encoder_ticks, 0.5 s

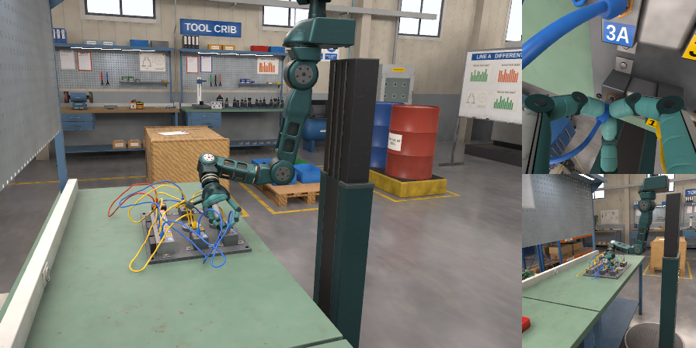R joints 9 3 99 59 -105 126, 345 94 918, -33 34 -88, -38 -90 -21, 9, tips 0 -15 135, 8 5 136, -12 7 136. Torso joints 787. Base. Camera 569 1319 1414, -25 -94 -24, -97 26 2
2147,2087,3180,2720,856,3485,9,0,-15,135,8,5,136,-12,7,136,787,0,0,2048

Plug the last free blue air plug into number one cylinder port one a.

2136,2071,3213,2692,872,3470,0,0,-5,129,2,1,130,1,-6,123,787,0,0,2048
